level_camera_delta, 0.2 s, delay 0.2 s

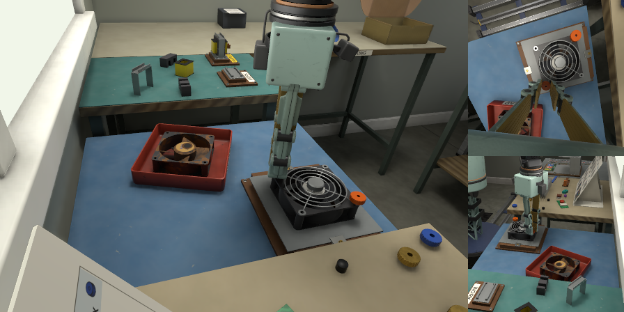R 100 322 459, 1 100 0, -12 0 -99, 24. Camera 413, 3 57 82, 100 -6 0

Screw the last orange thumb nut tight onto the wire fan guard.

R499500499500526500495
